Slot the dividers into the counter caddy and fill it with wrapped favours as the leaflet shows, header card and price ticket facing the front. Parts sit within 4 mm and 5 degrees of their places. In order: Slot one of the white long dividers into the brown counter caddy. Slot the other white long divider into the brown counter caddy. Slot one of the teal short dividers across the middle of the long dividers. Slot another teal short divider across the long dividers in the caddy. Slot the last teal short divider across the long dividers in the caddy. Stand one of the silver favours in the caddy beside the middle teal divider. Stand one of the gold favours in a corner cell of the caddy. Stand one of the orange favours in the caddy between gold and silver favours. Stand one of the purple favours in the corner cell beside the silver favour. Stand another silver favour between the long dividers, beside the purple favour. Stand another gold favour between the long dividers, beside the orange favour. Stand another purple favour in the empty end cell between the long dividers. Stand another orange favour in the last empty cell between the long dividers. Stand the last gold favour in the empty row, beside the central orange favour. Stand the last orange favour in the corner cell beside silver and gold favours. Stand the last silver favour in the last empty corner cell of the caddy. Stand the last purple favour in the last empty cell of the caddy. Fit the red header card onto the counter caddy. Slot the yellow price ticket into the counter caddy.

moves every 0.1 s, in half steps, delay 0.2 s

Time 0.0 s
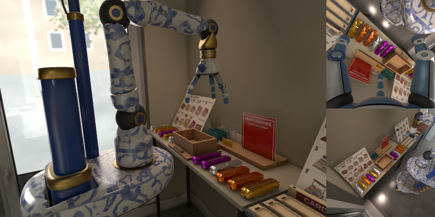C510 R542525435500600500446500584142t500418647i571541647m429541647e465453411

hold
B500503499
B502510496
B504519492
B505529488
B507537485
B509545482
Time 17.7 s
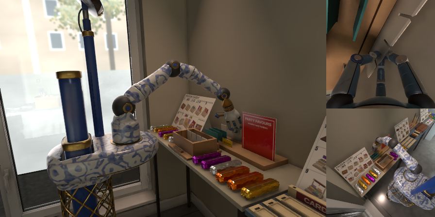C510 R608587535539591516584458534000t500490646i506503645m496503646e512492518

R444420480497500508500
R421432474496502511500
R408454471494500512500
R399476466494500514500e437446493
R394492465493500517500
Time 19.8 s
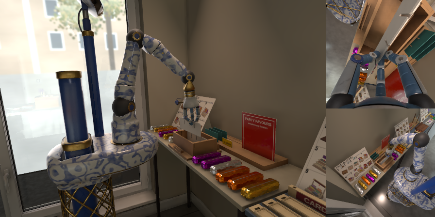C510 R538569512509600503592490538000t500490646i506503645m496503646e469456500

R501524497502504499500
R499522498
R498518501500502500500
R500512500
R499506498
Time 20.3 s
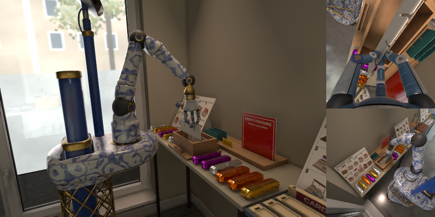C510 R538574512509600504593490535000t500490646i506503645m496503646e472458503

hold
R500500500
hold
R500502500
R500518500
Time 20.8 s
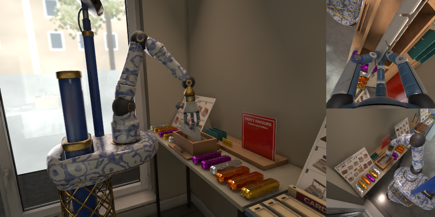C510 R538575512509600504593490535000t500490646i506503645m496503646e473458503

R500536500e519514522
R500546500502500499500e526518525
R500546500e530518521
R500546500
R500546500
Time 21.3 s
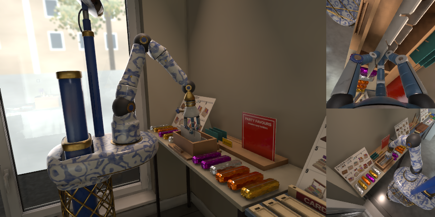C510 R538584512509599504593490535000t500490646i505503645m496503646e478461508

R500538500
R500526500
R500512500
hold
hold
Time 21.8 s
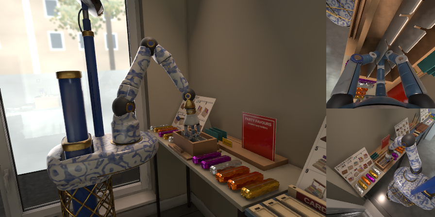C510 R539592512509599504593490534000t500490646i506503645m496503646e484465510

Rt500513493i484491489m516490489
Rt500501500i499500500m501500500
Rt500499500i501500500m499500500
Rt500499500i501501500m499501500
R500502500t500499499i501500499m499500499
Rt500498499i502501499m498501499
Rt500493499i507503500m492504500
Rt500492500i507504501
Rt500495501m493503501
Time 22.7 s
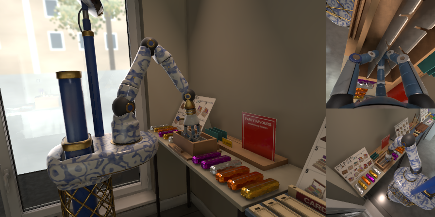C510 R539593512509599505593490535006t500486646i509505645m493505646e484465510

Rt500500501
hold
hold
R500486500
R500460500
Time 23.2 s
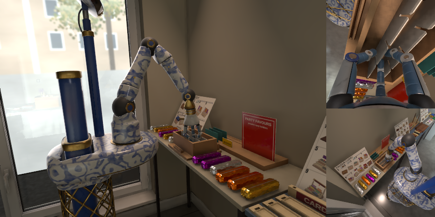C510 R539593512509599505593490535019t500482647i515509647m485509647e484465510

R513448514
R540456536497500504500
R564474558496498506500
R573486569496498506500
R574492571498498505500
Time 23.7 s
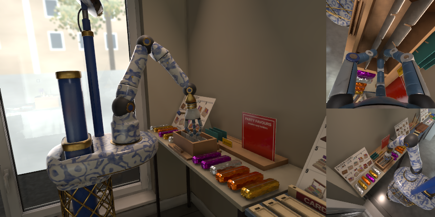C510 R544583517508600504593491535019t500482647i515509647m485509647e482465513

R577496572498498505500
R577496572497498504500
R577496572499498503500e548560544
R565504562499498503500
R545520543501498502500
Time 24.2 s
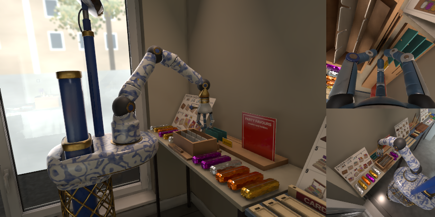C510 R563581535502600500593498537019t500482647i515509647m485509647e494479526

R525524524
R511512508502500499500
R503502501
hold
hold
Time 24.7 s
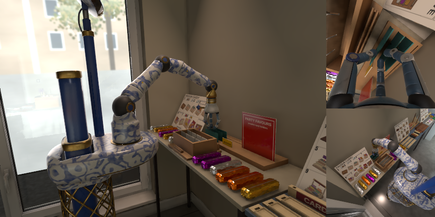C510 R572585543500600500593500538019t500482647i515509647m485509647e500486529

hold
R500516500
R498532501
R498540501
R500534500
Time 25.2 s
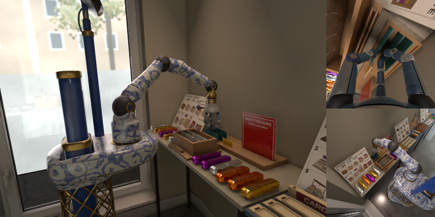C510 R572587543501600500593499538019t500482647i515509647m485509647e501487529

R499520498
hold
hold
hold
Rt500503500i498499500m503498500
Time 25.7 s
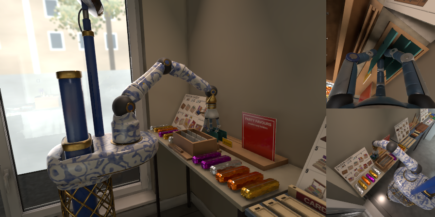C510 R571593543501600500593499538019t500482647i515509647m485509647e502489530

Rt500506500i496497500m505497500
hold
Rt500506500i495497500m505497500
Rt500506500i495498500m505497500
Rt500506500i495498500m505497500
